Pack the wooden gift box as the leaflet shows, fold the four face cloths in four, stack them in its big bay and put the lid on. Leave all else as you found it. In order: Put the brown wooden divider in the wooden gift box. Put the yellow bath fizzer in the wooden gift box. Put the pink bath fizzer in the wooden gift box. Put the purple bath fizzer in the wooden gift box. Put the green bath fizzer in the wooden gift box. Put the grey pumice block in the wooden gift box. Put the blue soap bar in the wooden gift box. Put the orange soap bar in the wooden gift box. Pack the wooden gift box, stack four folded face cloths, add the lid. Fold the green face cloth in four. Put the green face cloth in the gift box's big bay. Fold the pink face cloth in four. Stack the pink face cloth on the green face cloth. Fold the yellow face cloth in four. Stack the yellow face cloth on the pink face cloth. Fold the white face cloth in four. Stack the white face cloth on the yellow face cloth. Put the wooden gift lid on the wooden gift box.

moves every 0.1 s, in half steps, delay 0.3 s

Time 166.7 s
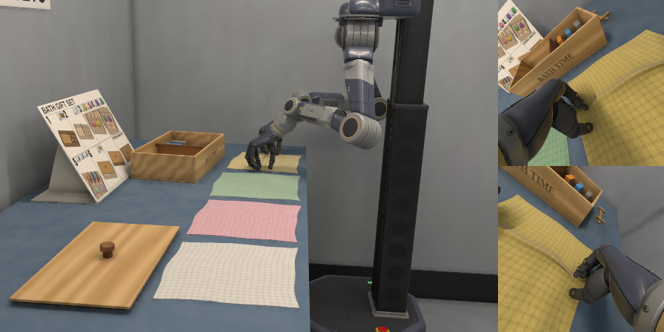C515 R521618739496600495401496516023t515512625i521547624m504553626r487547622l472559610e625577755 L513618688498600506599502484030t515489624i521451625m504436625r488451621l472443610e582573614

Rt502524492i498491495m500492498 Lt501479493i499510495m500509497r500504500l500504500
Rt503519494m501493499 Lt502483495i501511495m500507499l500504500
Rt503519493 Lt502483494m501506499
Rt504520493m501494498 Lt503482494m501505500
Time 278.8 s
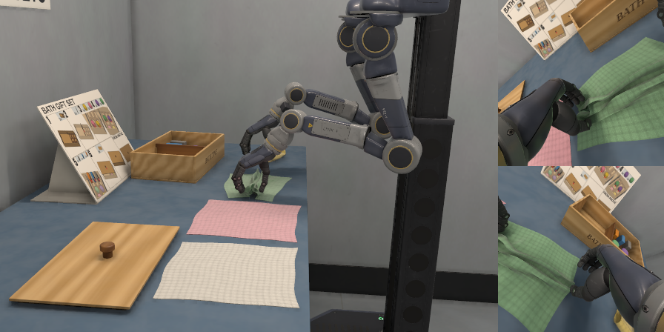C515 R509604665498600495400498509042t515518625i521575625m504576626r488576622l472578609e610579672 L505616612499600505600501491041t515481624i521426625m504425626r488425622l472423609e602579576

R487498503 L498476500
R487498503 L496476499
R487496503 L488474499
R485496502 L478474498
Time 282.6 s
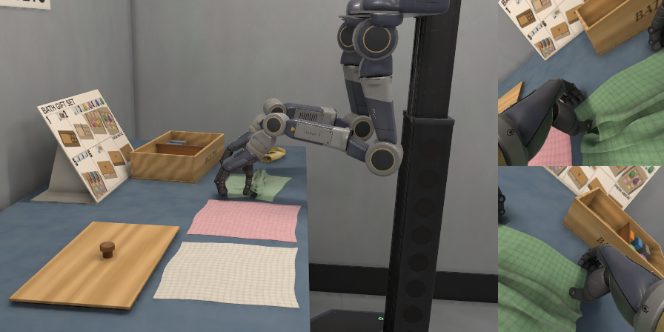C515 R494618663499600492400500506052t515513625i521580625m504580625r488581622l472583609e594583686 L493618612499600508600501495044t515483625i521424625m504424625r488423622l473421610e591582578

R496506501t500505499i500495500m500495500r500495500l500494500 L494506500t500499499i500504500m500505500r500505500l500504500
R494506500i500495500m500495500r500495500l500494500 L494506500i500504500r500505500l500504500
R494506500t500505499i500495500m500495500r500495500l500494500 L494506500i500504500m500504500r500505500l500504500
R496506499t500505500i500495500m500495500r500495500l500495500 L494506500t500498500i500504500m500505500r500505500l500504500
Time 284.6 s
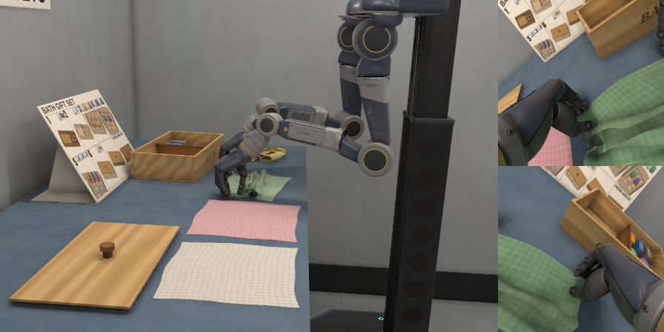C515 R488618664499600492400500506022t515516625i521550625m504556625r488551622l472550609e587583692 L488618612499600508600501495017t515484624i521452625m504452626r488452622l472451609e586583579

Rm500495500 Lt503474489
Rm500495500 Lt504476490m502507497
Rt500509500m500499500 Lt504475489
Rt501522496i499493497m500497498
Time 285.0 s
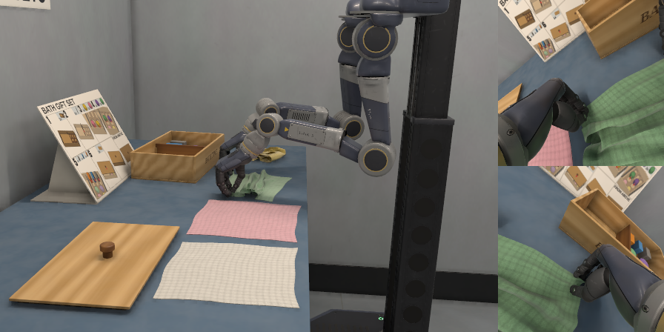C515 R488618664499600492400499506016t515518625i521547625m504552625r488547622l472549609e587583692 L488618612499600508600501495000t515463621i520458623m503456623r488453622l472451609e587583579

Rt502535490i498486494m500493496 Lt504475488
Rt504538485i498483491m501490495
Rm501491496
L502504500
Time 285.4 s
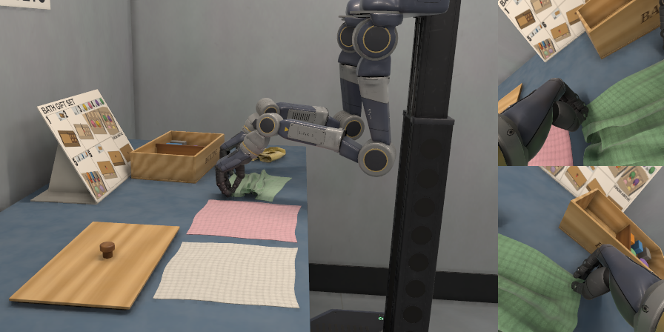C515 R488618664499600492400499506002t515530624i521544624m504549625r488547622l472549609e587583692 L488618612499600508600501495000t514462622i520456623m504455624r488453622l472451609e587583579

Rt504531486m499491495
Rm499490495
R502502500 L502500500
R502496500 L502494500
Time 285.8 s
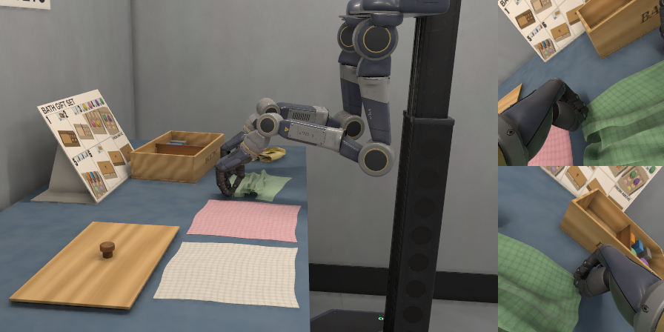C515 R488618664499600492400500506000t515534623i521545624m506547625r488547622l472549609e588583692 L489618612499600508600501495000t514462621i520456623m504455624r488453622l472451609e587583579

R502488500i498483491 L502486500
R504482499 L500480500t505476489m502508495
R504478499t505531486e496498509 L500478500
R504480499e495498511 L502482500
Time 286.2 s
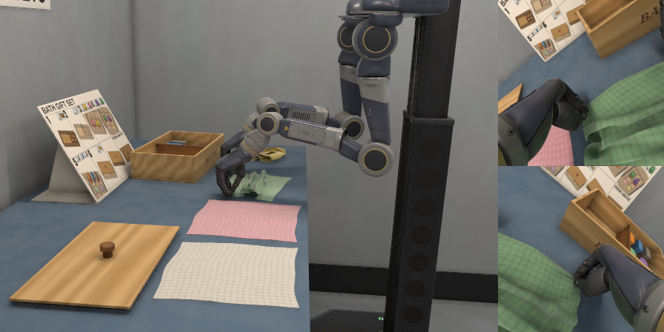C515 R489617664500600492400500506000t515535623i520546624m506547625r488547622l472549609e588583692 L489617612500600508600501495000t514461621i521456624m503455625r488453622l472451609e587583579

R502486500 L502486500
R502492499 L500490500
R502496499
L502500499
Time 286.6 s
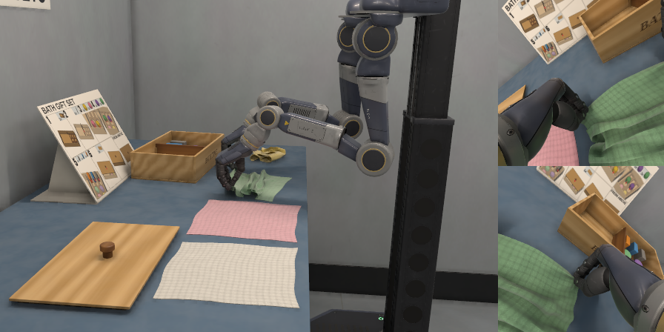C515 R489613664499600492400500506000t515536623i521546624m506547625r488547622l472549609e587582693 L489613612499600508600501495000t513460621i521455624m503455625r488453622l472451609e586583579

hold
hold
hold
hold
hold
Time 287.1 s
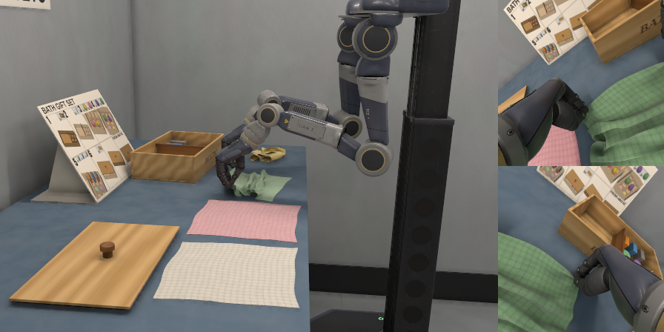C515 R489612664499600492400500506000t515536623i521546624m506547625r488547622l472549609e586582694 L489612612499600508600501495000t513459621i521455624m503454625r488453622l472451609e585583579

hold
R504492499 L502492500
R508482500500502500500 L504482501
R515474500 L504470501500502500500
R516466500 L506464500
R516462500502502500500 L506460500500504500500
R517462498 L508460500498504500500
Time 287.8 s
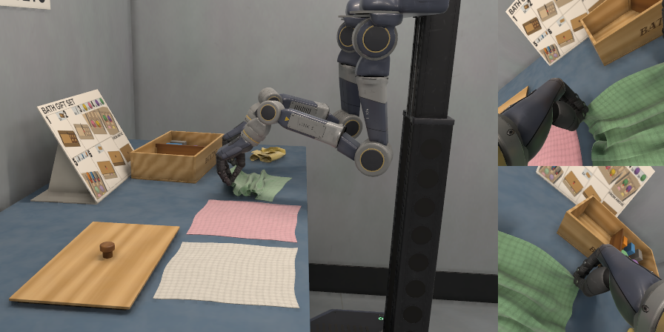C515 R490609664499600492400500507000t515536623i521546624m506547625r488547622l472549609e586582694 L489609612499600508600501495000t513459621i521455624m503454625r488453622l472451609e585583579

R521460497 L513458497
R523456498 L519454499500502502500
R525454498500500502500 L523452498
R527450499 L528452497501500502500
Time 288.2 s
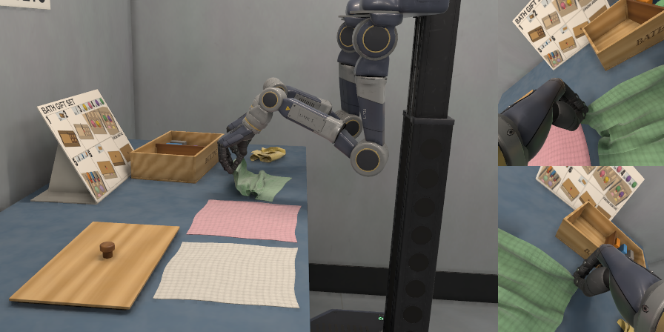C515 R494600663499600493400499508000t515536623i521546624m506547625r488547622l472549609e586582693 L490600612500600507600501493000t513459621i521455624m503454625r488453622l472451609e582583579

R530450497501500502500 L530452497501500504500
R530450497501500504500 L530452497
R530450497501500504500 L530450497500500502500
R528450497 L528450497501500504500
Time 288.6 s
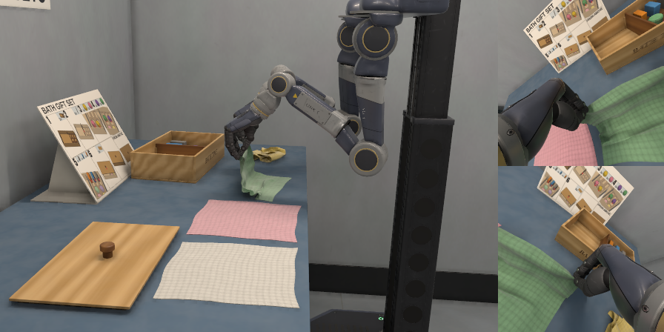C515 R499589663497600493400498508000t515536623i521546624m506547625r488547622l472549609e585582694 L496589612497600508600503492000t513459621i521455624m503454625r488453622l472451609e581583579

R527452499501500504500e469494523 L525454498501500504500
R527454499500500506500e472494520 L525456498501500504500
R527454499500500506500e469494517 L527454499500500506500
R526454496500500506500e463490515 L526454496500500506500
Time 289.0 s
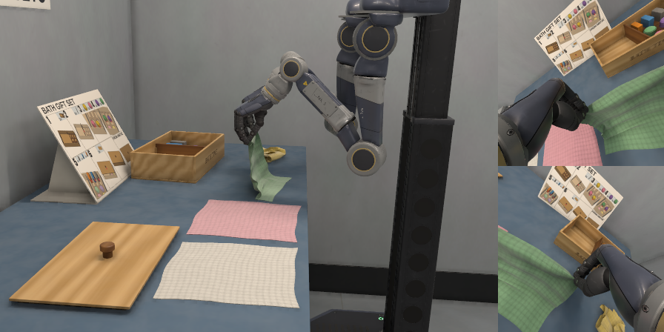C515 R505578663494600494400495508000t515536623i521546624m506547625r488547622l472549609e582582695 L502577611494600508599506492000t513459621i521455624m503454625r488453622l472451609e580583579

R525456498500500506500 L526456496500500506500
R523458498501500504500 L523460498500500506500
R521464497501500504500 L519466499
R515474500 L515476500500500502500
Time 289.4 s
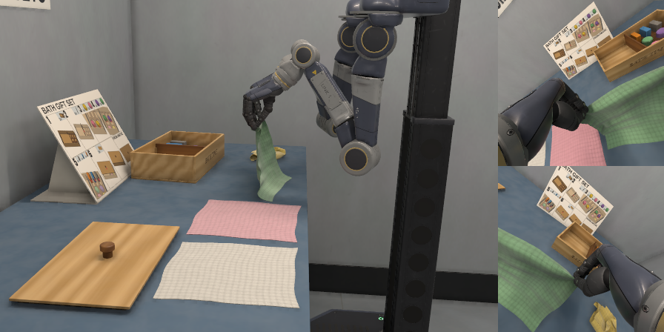C515 R511567662489599494401489508000t515536623i521546624m506547625r488547622l472549609e576581699 L507567610489599508599511492000t513459621i521455624m503454625r488453622l472451609e576583580

R508488500 L509488498
hold
hold
hold
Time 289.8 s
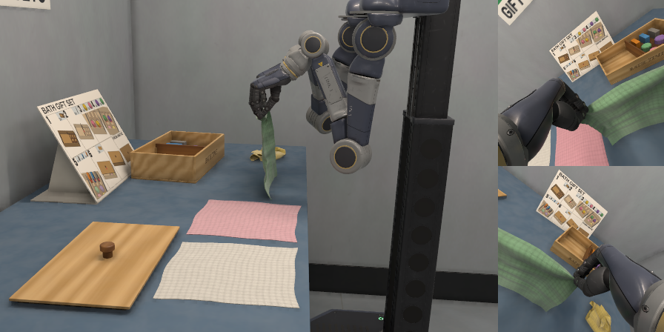C515 R514560662486599495401486509000t515536623i521546624m506547625r488547622l472549609e567578702 L510560610486599508599514492000t513459621i521455624m503454625r488453622l472451609e570582581

hold
hold
hold
hold
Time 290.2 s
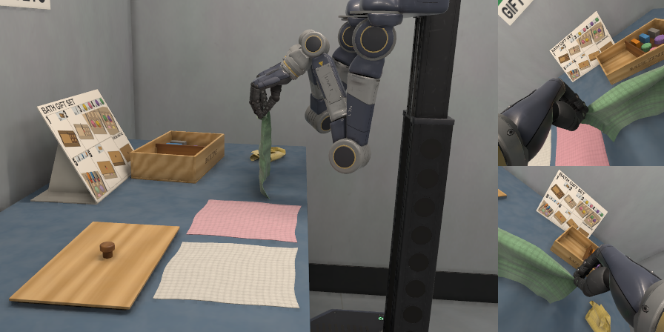C515 R515560662486599495401487508000t515536623i521546624m506547625r488547622l472549609e566578702 L510560610486599508599514492000t513459621i521455624m503454625r488453622l472451609e569582582

hold
hold
hold
hold
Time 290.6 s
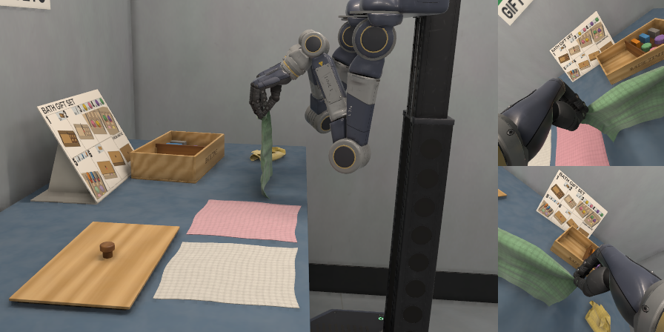C515 R515560662486599495401487508000t515536623i521546624m506547625r488547622l472549609e566578702 L510560610486599508599514492000t513459621i521455624m503454625r488453622l472451609e569582582

hold
hold
hold
R492506500 L494504500
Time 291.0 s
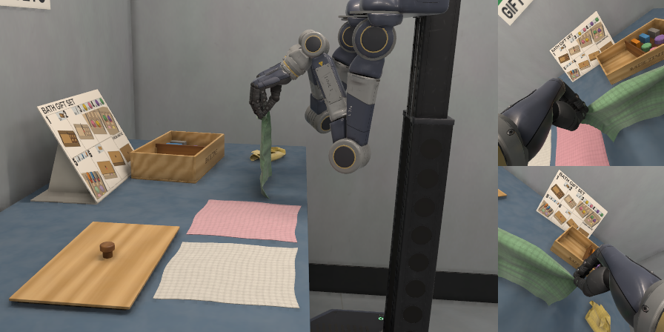C515 R515560662486599495401487508000t515536623i521546624m506547625r488547622l472549609e566578702 L510560610486599508599514492000t513459621i521455624m503454625r488453622l472451609e569582582

R481510501499500498500 L481510501500500498500
R472518505499500496500 L470518503499500496500
R462524505499500496500 L462522503500500494500
R460530504499500496500 L458530504500500494500
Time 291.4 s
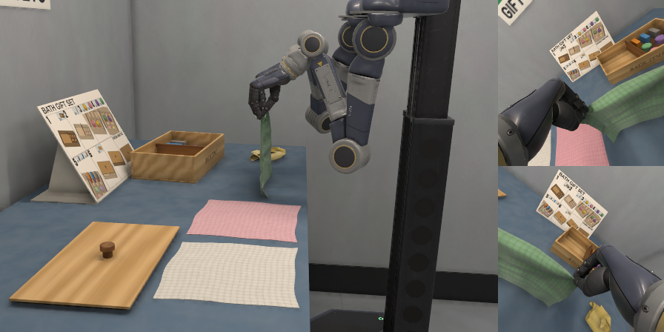C515 R513561662486599495401487508000t515536623i521546624m506547625r488547622l472549609e566578702 L509561610487599508599514492000t513459621i521455624m503454625r488453622l472451609e569582582

R460536504500500494500 L458536504499500496500
R460540504500500494500 L460540502499500496500
R460540504499500496500 L460540502501500496500
R462542505499500496500 L462542503501500496500
